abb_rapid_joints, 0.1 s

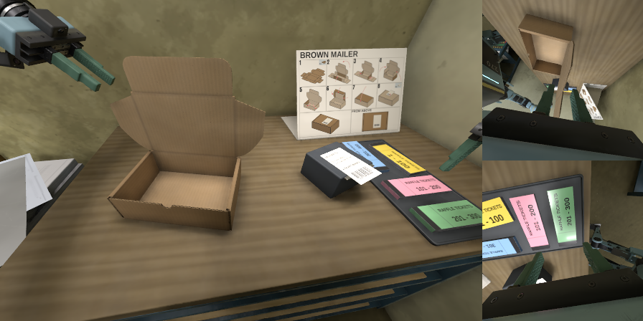R joints 139 76 -83 98 -73 108 -75, 458 -450 112, -3 18 -98, -98 -20 0, 76. L joints 145 36 -84 41 -44 108 -75, 618 280 253, -9 -70 -70, 99 -14 0, 32. Torso joints 283. Base. Head -1 40. Camera 236 -2 354, 77 -1 -64, -2 -100 0
T_ROB_R: MoveAbsJ [138.8,76.3,-82.8,97.5,-73.1,107.8,-75.5], vmax, fine, tool0;
T_ROB_R: g_MoveTo 75.9;
T_ROB_L: MoveAbsJ [144.6,35.8,-84.4,40.8,-44.2,107.9,-74.7], vmax, fine, tool0;
T_ROB_L: g_MoveTo 31.6;
Set_torso [283.2];
Set_base [0.0,0.0,0.0];
Set_head [-1.0,39.8];

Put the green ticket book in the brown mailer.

T_ROB_R: MoveAbsJ [135.9,79.3,-83.3,95.9,-75.5,105.3,-77.7], vmax, fine, tool0;
T_ROB_L: MoveAbsJ [144.5,35.8,-84.4,40.7,-44.4,107.7,-75.0], vmax, fine, tool0;
Set_head [-1.0,39.7];
